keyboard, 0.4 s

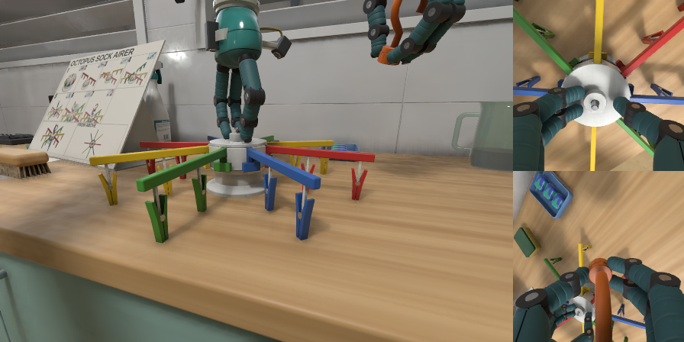R 170 -79 323, -6 91 40, 43 39 -82, 17, tips 0 -17 146, 12 17 147, -12 16 146. L -25 25 343, 1 100 0, 43 0 -90, 32, tips 0 25 145, 12 -23 146, -12 -25 146. Base. Head 0 14. Camera 1003, 0 25 97, 100 0 0

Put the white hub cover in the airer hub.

R> a69 f11 w3 k7 l1 x15 L> a47 r12 s20 i5 l12 z4 thumb 0 7 4 index 0 -7 2 middle 0 -5 2
